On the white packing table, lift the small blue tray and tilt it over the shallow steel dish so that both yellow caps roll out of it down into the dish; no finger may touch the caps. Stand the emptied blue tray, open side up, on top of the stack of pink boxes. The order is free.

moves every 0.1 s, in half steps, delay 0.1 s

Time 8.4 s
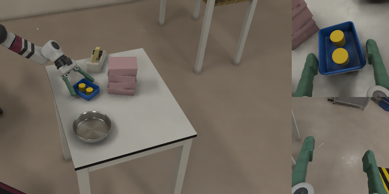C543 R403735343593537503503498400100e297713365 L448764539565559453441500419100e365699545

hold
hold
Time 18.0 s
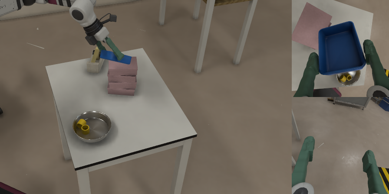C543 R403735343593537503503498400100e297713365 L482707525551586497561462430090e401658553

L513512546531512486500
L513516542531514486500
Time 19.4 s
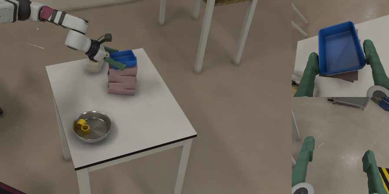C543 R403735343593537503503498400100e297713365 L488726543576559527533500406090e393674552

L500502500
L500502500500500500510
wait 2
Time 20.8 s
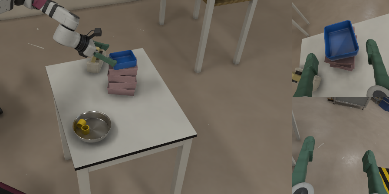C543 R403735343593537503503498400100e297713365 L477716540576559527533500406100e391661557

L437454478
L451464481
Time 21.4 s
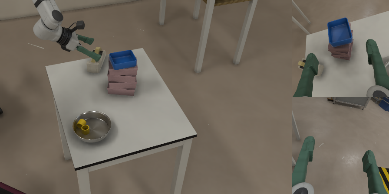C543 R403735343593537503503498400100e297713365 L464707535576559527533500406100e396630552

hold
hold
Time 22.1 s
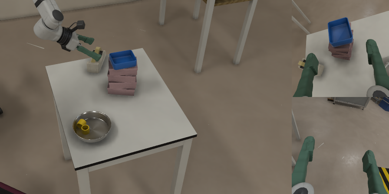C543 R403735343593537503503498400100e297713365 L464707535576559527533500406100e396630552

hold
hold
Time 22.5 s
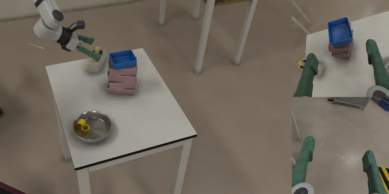C543 R403735343593537503503498400100e297713365 L464707535576559527533500406100e396630552

hold
hold
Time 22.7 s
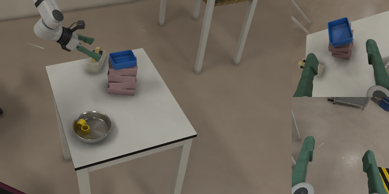C543 R403735343593537503503498400100e297713365 L464707535576559527533500406100e396630552

done
